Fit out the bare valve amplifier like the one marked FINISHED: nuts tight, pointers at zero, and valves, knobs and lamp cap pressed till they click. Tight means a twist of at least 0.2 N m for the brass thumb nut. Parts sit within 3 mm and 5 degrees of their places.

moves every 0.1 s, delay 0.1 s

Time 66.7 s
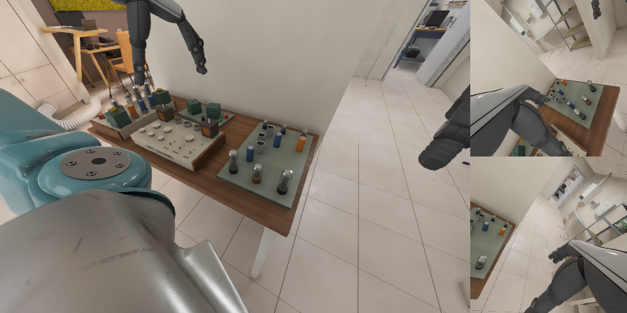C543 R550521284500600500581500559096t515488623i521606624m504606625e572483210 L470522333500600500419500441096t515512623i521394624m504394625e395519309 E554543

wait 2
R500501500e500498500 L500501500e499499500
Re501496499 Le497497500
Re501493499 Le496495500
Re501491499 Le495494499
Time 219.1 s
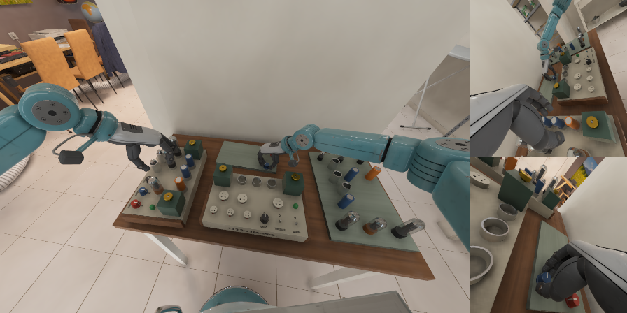C547 R532630363500600500419500558021t516528624i521563626m504564626e598558301 L445584325500600500415500447044t515483624i521423625m504423625e378558265 E494547

R499494502500504500500t500503499i500498499m500498499
R498490503500508500500t500509498i499497498m500497499
R498488503500513500500
R498486500500516500500i499496498e504487500
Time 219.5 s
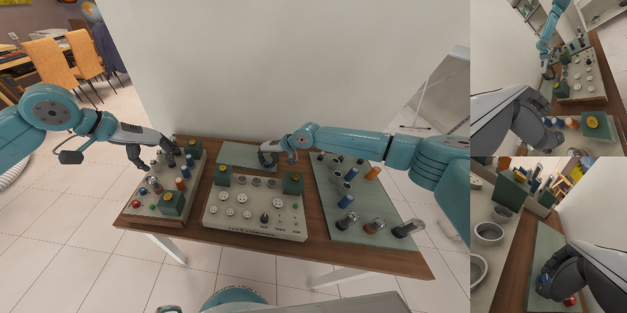C547 R532627364500600500424500565018t515529624i521560625m504562625e599555301 L445584325500600500415500447044t515483624i521423625m504423625e378558265 E494547

R498486496499518500500t501508498i500494498m500497499
R499486492499519500500t501509498i500493498
R499487490500519500500t501511498i500493498m501496499
R499486488500519500500t502512497i499492498
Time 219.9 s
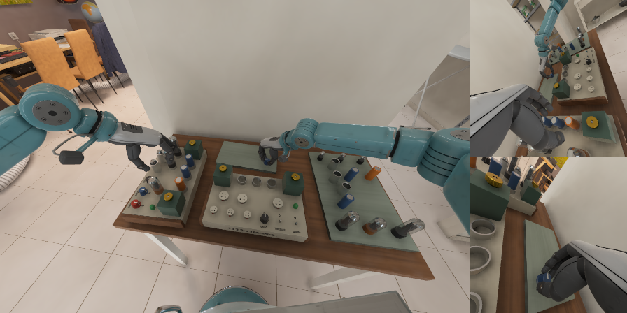C547 R531622362500600499441501580016t515529624i521560625m504562625e601552301 L445584325500600500415500447044t515483624i521423625m504423625e378558265 E494547

R499487486500519500500t502513496i499491497m501496498
R499487483500519500500t502514496m500495498
R499487481500519500500t501515496i499489497m500494498
R499486479500519500500
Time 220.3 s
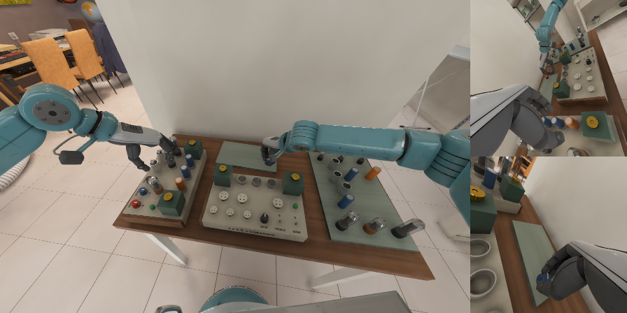C547 R531616357500600500465500594015t516530624i521560625m504562625e603552299 L445584325500600500415500447044t515483624i521423625m504423625e378558265 E494547

R500486478500519500500e498496502
R500487476499519500500
R500487473499519500500
R500487471500519500500
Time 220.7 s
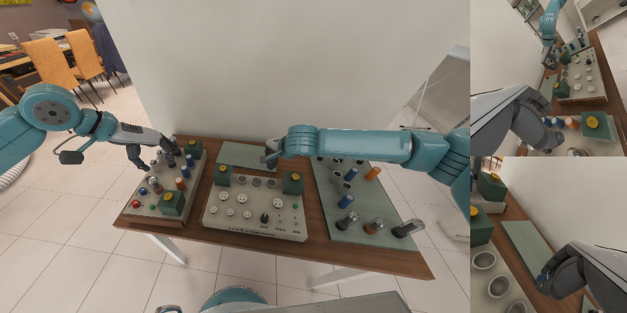C547 R531610347500600500492500600015t516530624i521559626m504561625e603551300 L445584325500600500415500447044t515483624i521423625m504423625e378558265 E494547

R500486469500519500500
R501487467499519499500
R501489465499519499500e486499509
R501493463499519500500e484498510
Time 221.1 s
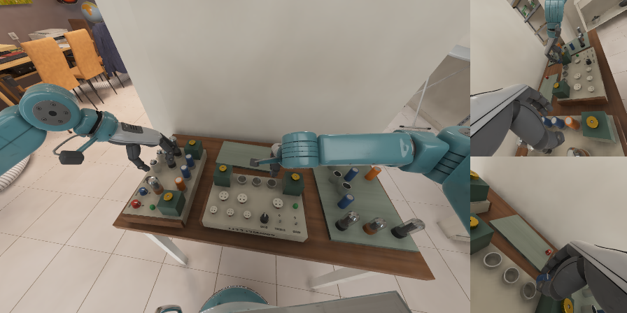C547 R531604333500600501523499597015t516530624i521559626m504561625e598552302 L445584325500600500415500447044t515483624i521423625m504423625e378558265 E494547

R500498461499519500500e481496512
R501508459498518499500e477495513
R502519459498517499500e475497512
R502526460499516499500e473500512
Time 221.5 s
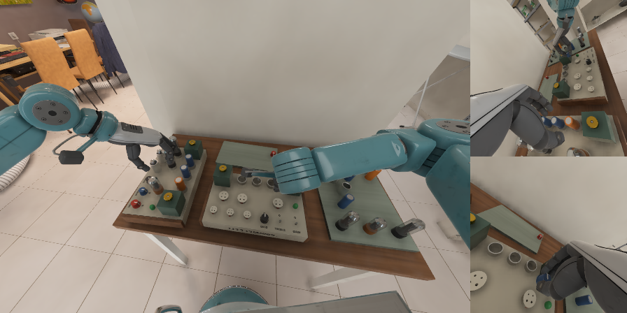C547 R532604316499600501548500588015t516530624i521559626m504561625e590550307 L445584325500600500415500447044t515483624i521423625m504423625e378558265 E494547

R502529462499514499500e471503511
R502523470499510499500e476503508
R501514480499506500500e484502505
R500506490e492501502
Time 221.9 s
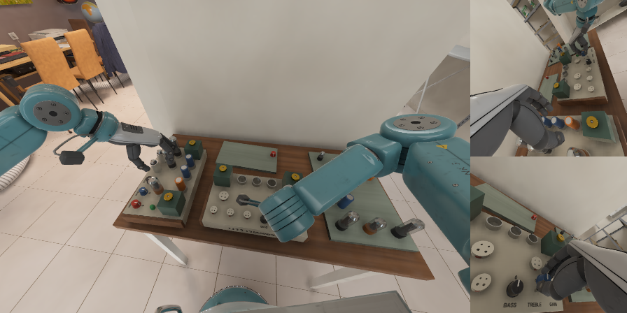C547 R533614303500600501562499579015t516530624i521559626m504561625e582552310 L445584325500600500415500447044t515483624i521423625m504423625e378558265 E494547

R500502497499501500500
hold
hold
R500501501499499499500e498496501
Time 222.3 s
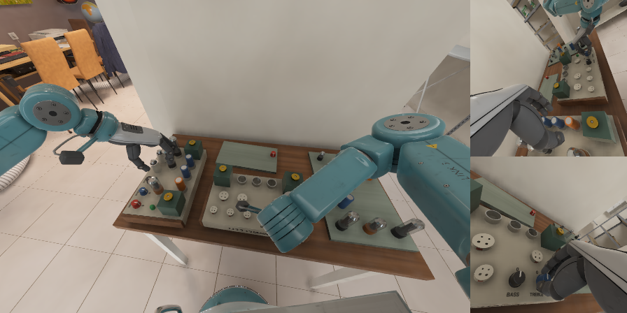C547 R533616301500600500564500577015t516530624i521559626m504561625e580552310 L445584325500600500415500447044t515483624i521423625m504423625e378558265 E494547

R500502502498497498500e496491502
R499504503497496497500
R499505503497496497500e495492502
R500506502498498498500e496495502
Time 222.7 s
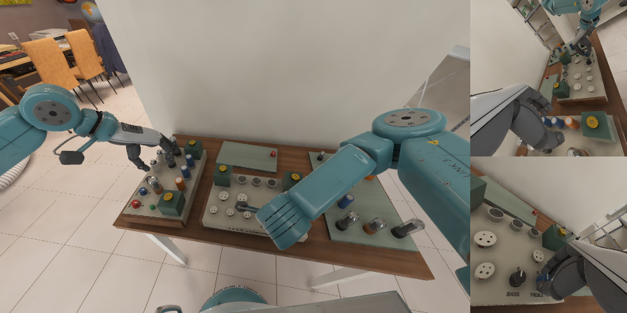C547 R533617302503600497561501580015t516530624i521559626m504561625e578549311 L445584325500600500415500447044t515483624i521423625m504423625e378558265 E494547

R500507501e498500501
R500506500
R500504500
hold
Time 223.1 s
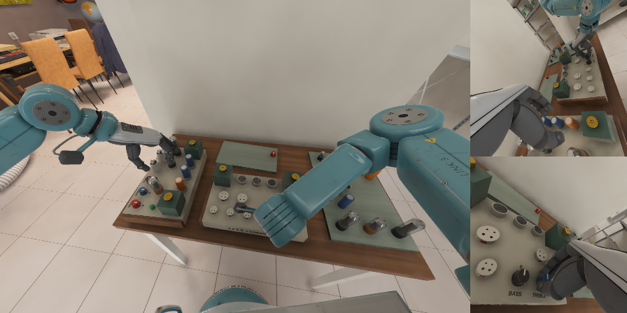C547 R533619302505600496560501580015t516530624i521559626m504561625e577549311 L445584325500600500415500447044t515483624i521423625m504423625e378558265 E494547

hold
hold
Rt501522492i500486494m500492496
Rt501524491i499484493m500491496
